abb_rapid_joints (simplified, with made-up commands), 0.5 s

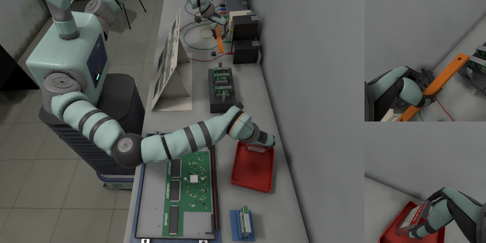R joints 78 56 -55 62 88 -68 63, 717 -304 98, 3 26 -97, 96 -26 -4, 45, tips 12 -1 105, 12 77 106, 5 38 53. L joints 118 70 -109 100 92 -57 79, 612 234 156, 0 0 -100, -100 -2 0, 17, tips 13 -23 105, 20 -54 105, 6 -53 106. Torso joints 192. Base. Camera 532 -664 743, -10 58 -81, 99 4 -9
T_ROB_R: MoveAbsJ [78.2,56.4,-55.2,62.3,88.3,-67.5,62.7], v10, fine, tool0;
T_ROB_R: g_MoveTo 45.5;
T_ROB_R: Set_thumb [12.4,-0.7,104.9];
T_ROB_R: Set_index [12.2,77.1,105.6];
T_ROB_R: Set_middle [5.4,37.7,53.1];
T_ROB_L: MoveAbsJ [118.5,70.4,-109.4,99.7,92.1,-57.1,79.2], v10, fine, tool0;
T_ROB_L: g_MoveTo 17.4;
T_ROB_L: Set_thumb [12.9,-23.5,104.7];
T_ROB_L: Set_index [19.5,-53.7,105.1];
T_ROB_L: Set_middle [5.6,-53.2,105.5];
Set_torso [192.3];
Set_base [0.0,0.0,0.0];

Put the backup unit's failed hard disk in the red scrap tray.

T_ROB_R: MoveAbsJ [73.5,57.1,-54.3,61.1,87.1,-62.4,58.2], v100, fine, tool0;
T_ROB_R: g_MoveTo 30.3;
T_ROB_R: Set_thumb [12.9,12.1,105.8];
T_ROB_R: Set_index [13.5,63.1,106.6];
T_ROB_L: MoveAbsJ [118.5,70.2,-109.4,99.6,92.2,-57.1,79.2], v10, fine, tool0;
T_ROB_L: g_MoveTo 2.5;
T_ROB_L: Set_thumb [13.6,-36.3,101.5];
T_ROB_L: Set_index [18.9,-48.9,103.3];
T_ROB_L: Set_middle [4.6,-46.6,103.2];
